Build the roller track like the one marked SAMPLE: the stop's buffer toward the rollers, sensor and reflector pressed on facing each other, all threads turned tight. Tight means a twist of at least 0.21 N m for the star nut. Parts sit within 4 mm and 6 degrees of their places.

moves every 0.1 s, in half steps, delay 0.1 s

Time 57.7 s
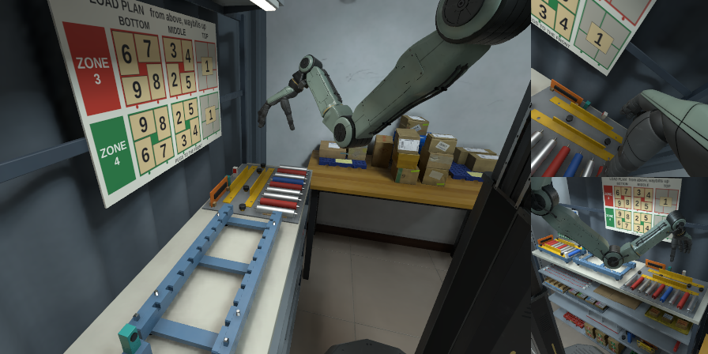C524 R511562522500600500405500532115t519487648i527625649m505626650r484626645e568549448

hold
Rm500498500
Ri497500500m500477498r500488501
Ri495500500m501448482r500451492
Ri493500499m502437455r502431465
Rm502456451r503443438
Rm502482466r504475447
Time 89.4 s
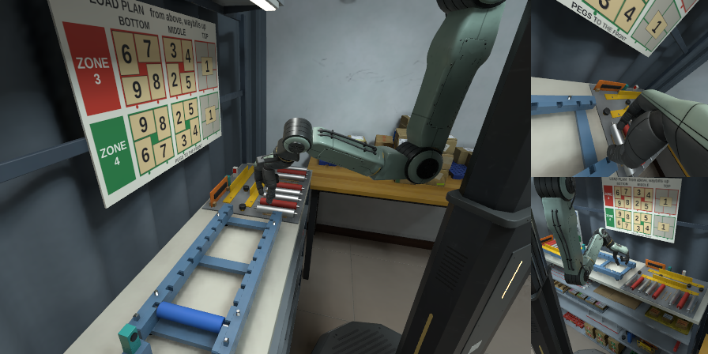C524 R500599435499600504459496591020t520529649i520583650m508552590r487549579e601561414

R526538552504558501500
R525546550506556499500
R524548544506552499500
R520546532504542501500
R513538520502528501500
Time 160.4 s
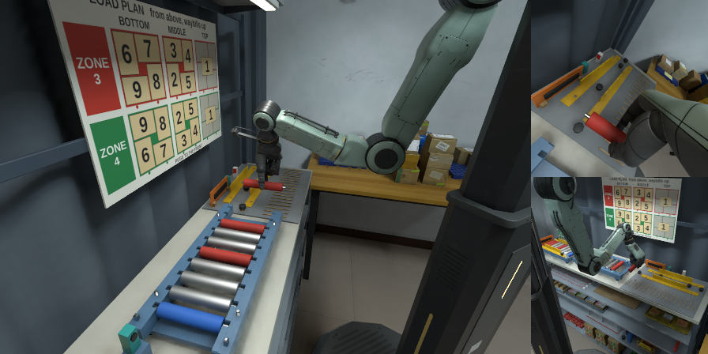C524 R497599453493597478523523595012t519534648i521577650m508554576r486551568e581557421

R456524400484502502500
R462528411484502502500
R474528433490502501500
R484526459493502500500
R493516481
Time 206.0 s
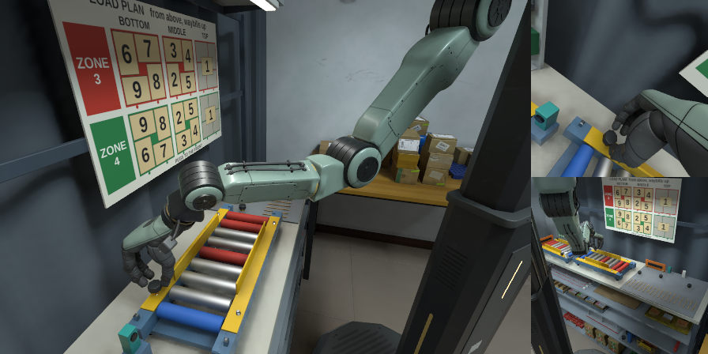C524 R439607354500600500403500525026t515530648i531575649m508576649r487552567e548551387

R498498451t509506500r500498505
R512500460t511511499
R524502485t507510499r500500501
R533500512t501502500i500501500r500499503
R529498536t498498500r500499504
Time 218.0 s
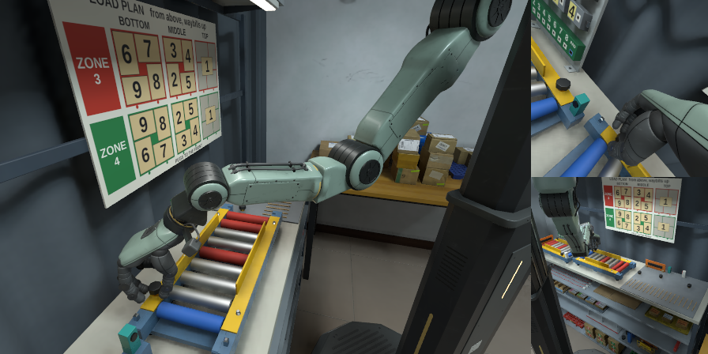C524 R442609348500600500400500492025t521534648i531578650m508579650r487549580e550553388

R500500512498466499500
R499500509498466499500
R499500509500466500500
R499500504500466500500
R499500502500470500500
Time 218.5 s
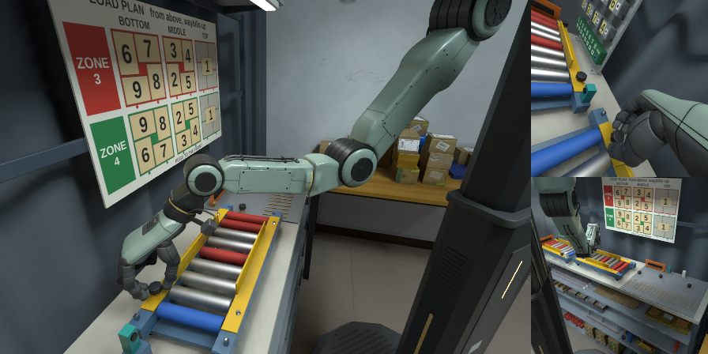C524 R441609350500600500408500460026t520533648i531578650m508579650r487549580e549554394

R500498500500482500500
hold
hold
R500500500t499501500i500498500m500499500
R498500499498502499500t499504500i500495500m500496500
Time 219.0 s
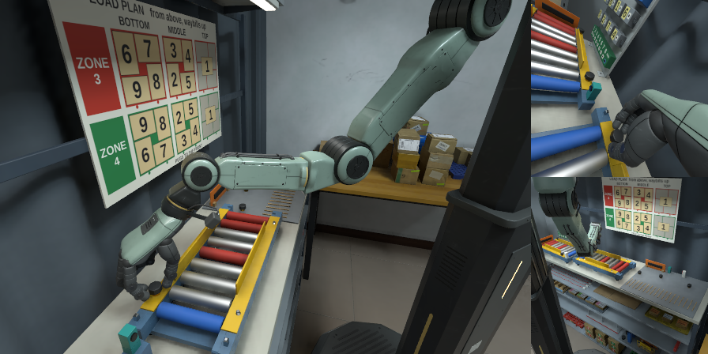C524 R441608350500600500414500450026t520533648i531578650m508579650r487549580e547553395

R498500499498516499500m500496500
R498500499500530500500t500499500i500495500m500495500
R501500498502536501500i499500500m500495500
R501500498502538501500m500495500
R500502500500538500500t501507499i499496499m500498499
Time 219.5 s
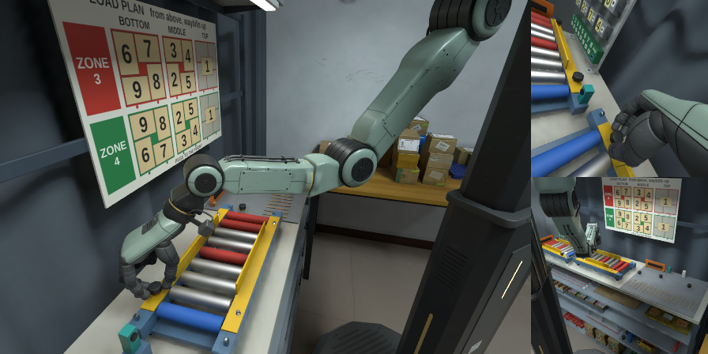C524 R441608350500600500405500470022t519533649i531574650m508574650r487549580e549554394

R501502498500538500500t502520495i499489497m499493496r500500497
R503500499500538500500t504531490i498485495m499488494r500500496
R501500498500538500500t506533488i498485494m499486493
R499500497502538501500t507532488i497484494m499485493r500500497
R498500499502538501500t509532488r500500497
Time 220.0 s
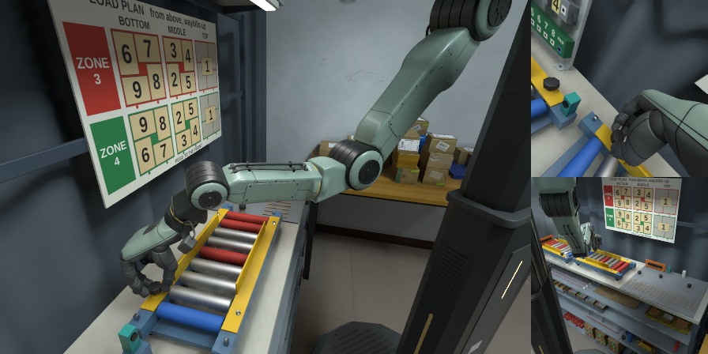C524 R441609350500600499400500506017t515536648i531571649m508573649r487549576e550554389

R498500499500538500500r500500497
R498500499501538498500t512532489r500501497
R498500499501538498500m500484493r500501497
R498500499500540500500
R500500500500540500500t514532488r500501497
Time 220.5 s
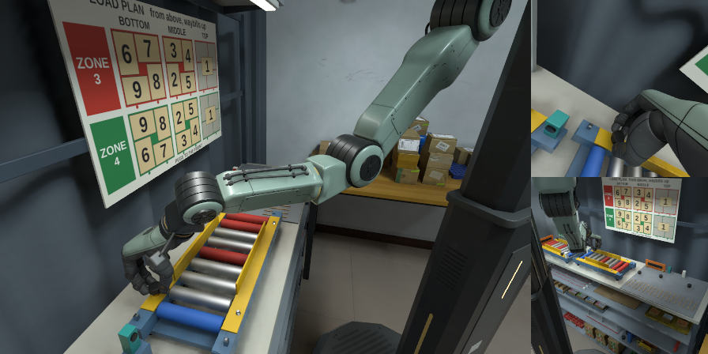C524 R441609350500600500407500538016t512536648i530570649m508573649r487550571e547549383

R500500500501538498500
R500500500501538498500t517532488r500501498
R500500500500536500500
R500500500500524500500
Rt519533488m498482492r500501499
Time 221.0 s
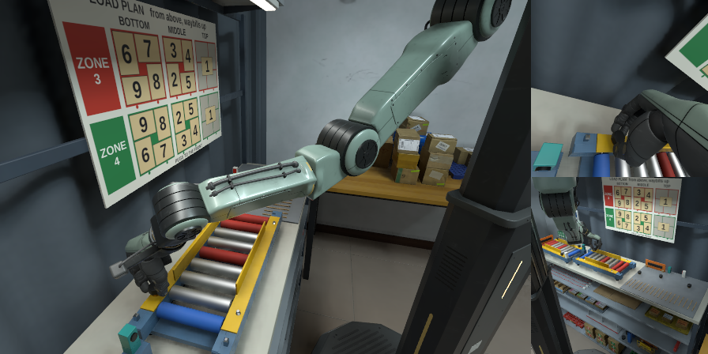C524 R441609350499600500427500569016t511537647i531569649m509574650r487551568e540539375

hold
Rt521533488
R500500500500504500500
R500500500500514500500t522533488
R500500500500524500500
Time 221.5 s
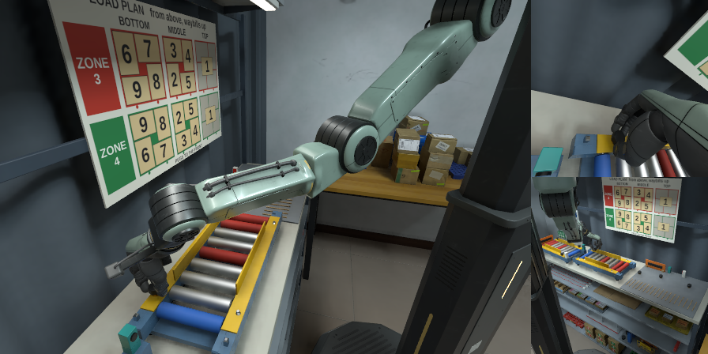C524 R441609350499600500429500571015t511537647i531569649m507574650r487552567e539537374

R500500500500524500500t523533487i497486495
R500500500500518500500
R498500499498516499500t525533487m499482491
R500500500498516499500
R502500501500512500500e470432480
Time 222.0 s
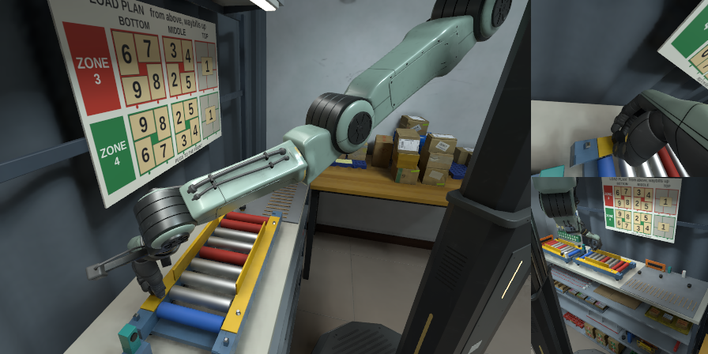C524 R440609350500600500442500581015t511536648i531568649m507574650r487552567e533525370

hold
hold
hold
R500500500500500500500
hold
hold
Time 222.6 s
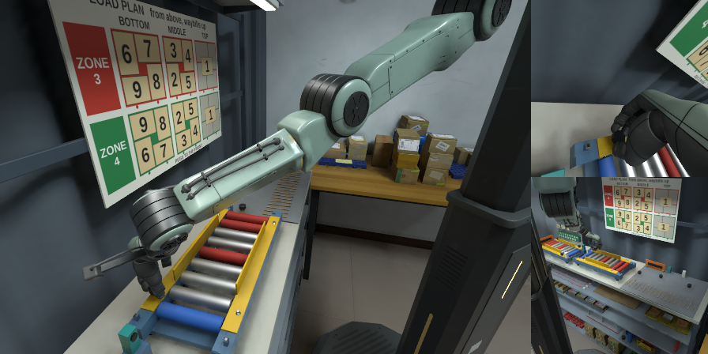C524 R441609350500600500443500582015t512537648i531569649m506573649r487552567e529517367

Ri497485494
Rt517528491i497488496m500486494
R500500500498504499500t508511498i499496499m500494498
Rt500499500i500501500m500501500
R502500501498504499500
R502500501500504500500t501500500i500501500
R503500502t501500500i499501500m500500499
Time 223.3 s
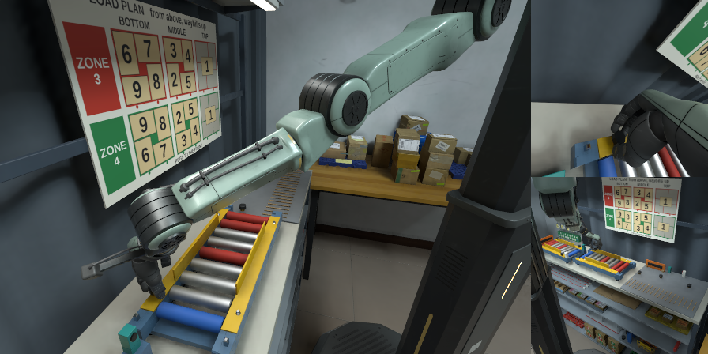C524 R440609350500600499444501583019t511535648i531570650m506576650r487552567e529517367

Rt501498500i499503500m500502500e504508501
R500490500t504495500i500509500m500506500r500499503
R500480500t506492500i500515499m501510500r500498506
R500472500t506491501i500515500m501511500r500499506
R505474508t504492500i500512500m501510500r500499507
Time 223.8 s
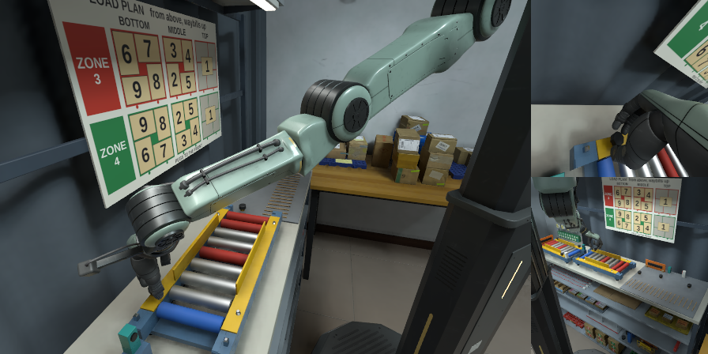C524 R440607350500600500445500584028t513531648i531577650m506580650r487551569e531521368

R506474520500498500500t502495500i500505500m501505500r500499506
R508478529t501498500i500502500r500498505
R506478530500498500500r500499503
R505476529500498500500
R508480539500496500500
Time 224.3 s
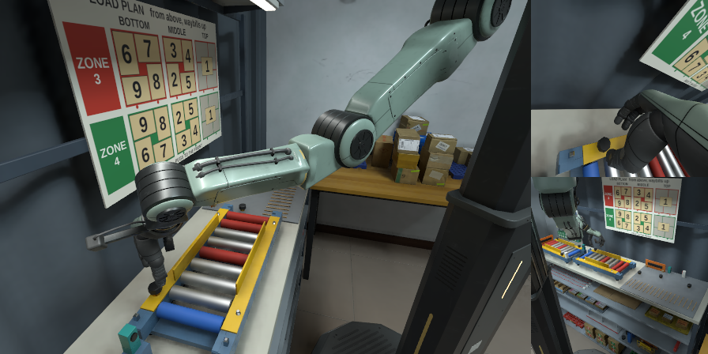C524 R442600354500600499444500583050t519522648i531590649m508591650r487548579e537535374

R513484556500496500500t501500500
R517488573500494500500
R518490583500494500500
R523494601501494498500
R527496616501492498500
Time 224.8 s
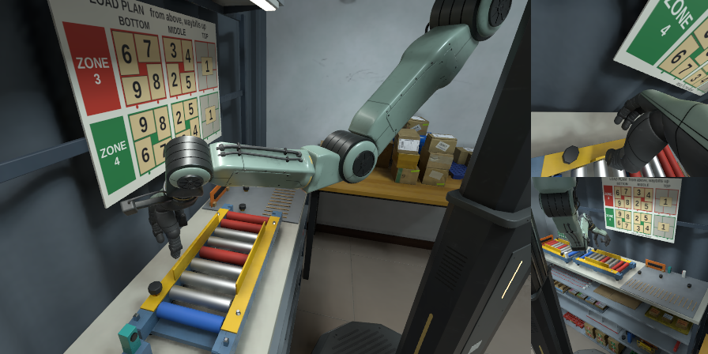C524 R445595369499600499441500580050t519522648i531591649m508591650r487548580e545548386

R529498621500490500500
R530500622500490500500
R530502622503492499500
R529502621503492499500
R530502619502492501500
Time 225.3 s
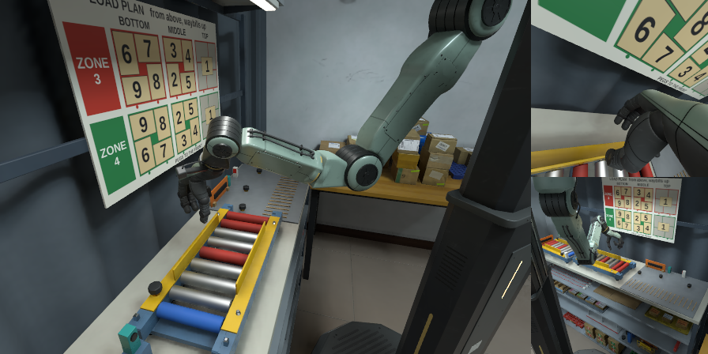C524 R453594401500600499434501575050t520522648i531591649m508591650r487548580e558562403

R530504619500492500500
R531506621500492500500
R530506619502492501500
R531508618503492499500
R532508619503494499500
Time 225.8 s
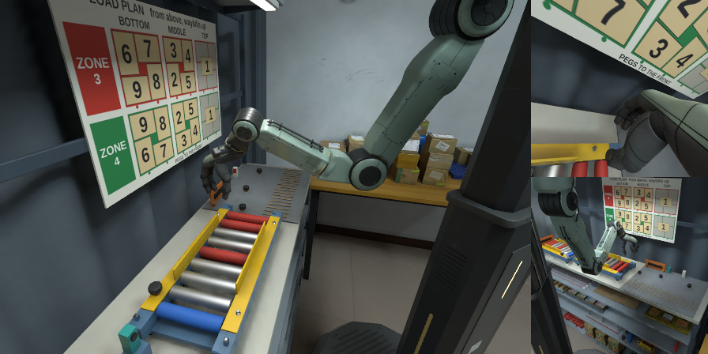C524 R463595437500600499427500569050t520522648i531591649m508591650r487548580e569568416

R530508619502494501500
R531512621502492501500
R531512621502492501500
R531512618500492500500
R531514618500494500500
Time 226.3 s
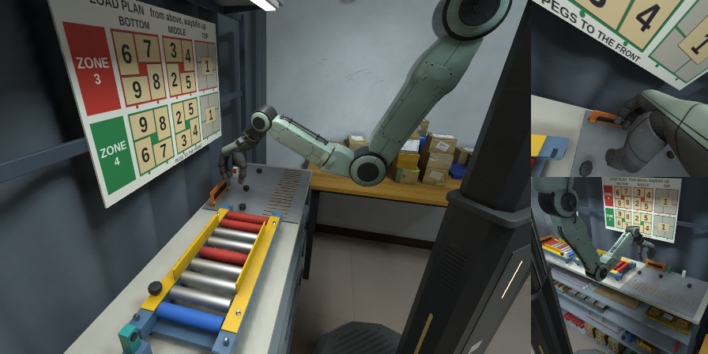C524 R472598470500600500422500563050t520522648i531591649m508591650r487548580e575569427

R531516618502494501500
R531520618502492501500
R532522619502492501500
R531522618503494499500
R532524616503494499500
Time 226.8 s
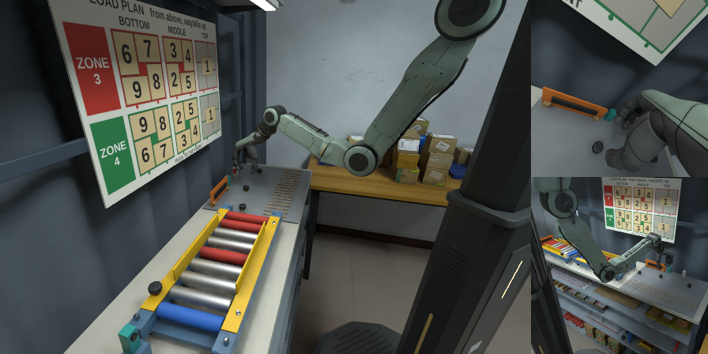C524 R481603503499600500418500557050t520522648i531591649m508591650r487548580e575567440

R530528615502494501500
R528530614500494500500
R527532608500494500500
R524530595502494501500
R517526569502496501500
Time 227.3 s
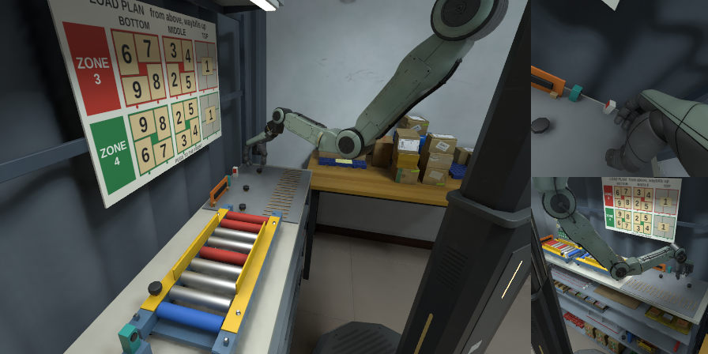C524 R490611535500600499414500551050t520522648i531591649m508591650r487548580e573559458

R509518544
R504508519
hold
hold
hold
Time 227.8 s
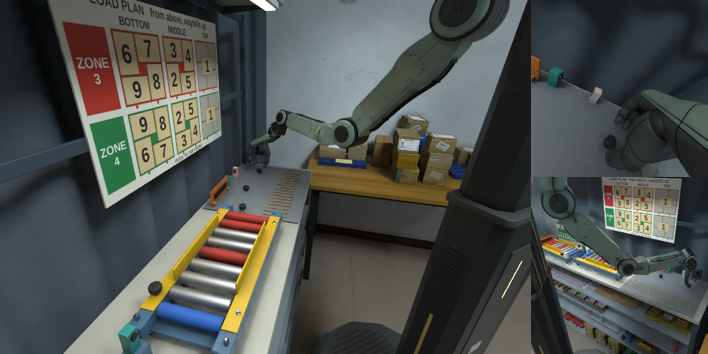C524 R493615546499600500413500550050t520522648i531591649m508591650r487548580e572554466

hold
R500510500t500502500i500499500m500498500
R503522499499498497500t500505500i500495500m500494500
R503528499t500509500i500492500m500491500
R502528501t500510500i500490500m500490500
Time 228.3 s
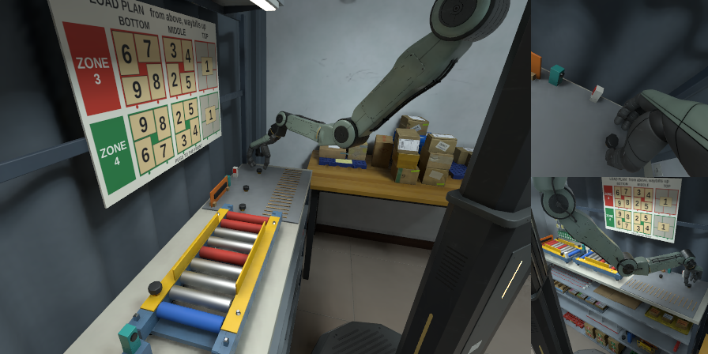C524 R493618546500600500413500549046t520524648i531589649m508588650r487548580e572554466

R500524500t500510500i500490500m500490500
R500514500t500509500i500490500m500490500
R500506500t500508500i500494500m500495500
Rt500497500i500496500m500501500
Rt500502499i499500500m500498499
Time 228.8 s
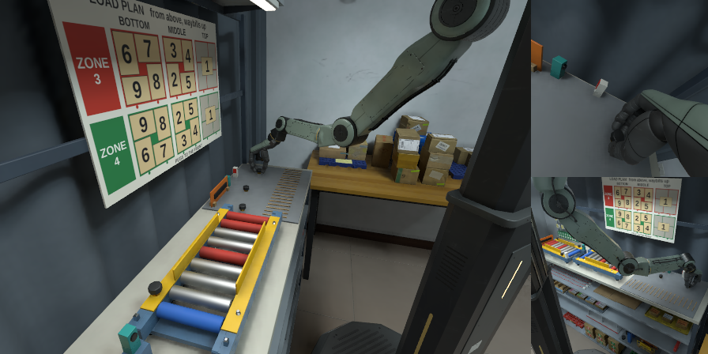C524 R493623546501600500413501549020t520535649i531575650m508575650r487548580e571554466

Rt500507498i499498499m500495498r500500498
Rt501510498i499498499m500494498r500500496
Ri500497499
Rr500500496
Rr500500497
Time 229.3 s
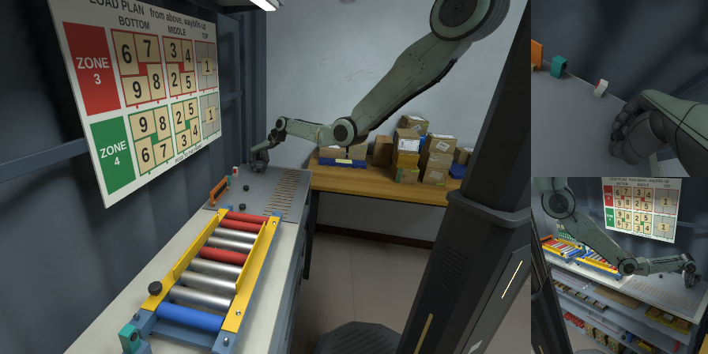C524 R493623546501600500413501549020t520536649i531574650m508575650r487548576e571554466

Ri499496499r500500497
Rt500509497r500501497
Rr500501497
Rr500501497
R499498497t500509498r500501497
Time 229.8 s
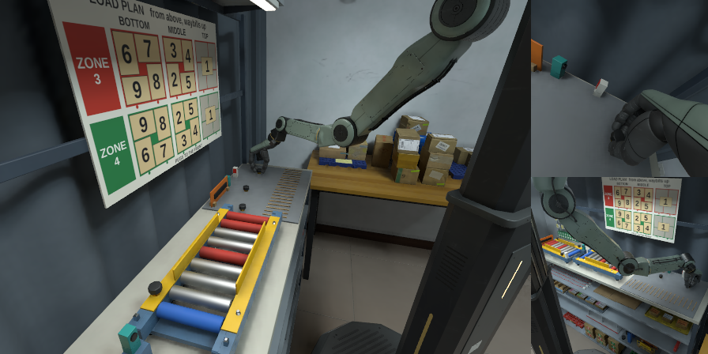C524 R493623546501600500413501549019t520536648i531574650m508575650r487549571e571554466

R503484485
R506468468
R512462446499498502500t500510498m500494498r500502499
R513460429499496502500t500511497i499495499
R513462418500496500500t500512497m500493498
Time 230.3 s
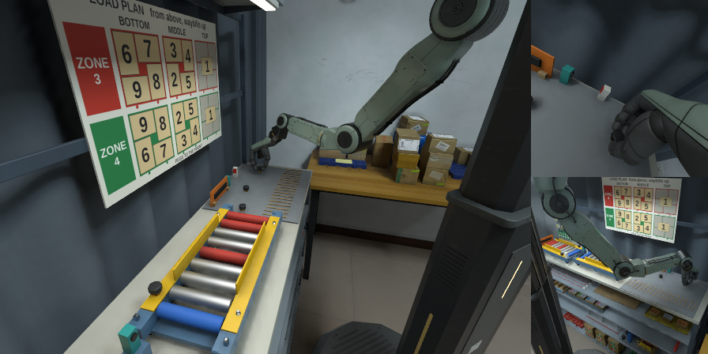C524 R494617539500600500413500549019t520536648i531574650m508575650r487551568e575559460

R515460412498496499500
R516460403498496499500
R518460395497496501500
R519462391498496499500
R518462388498496499500
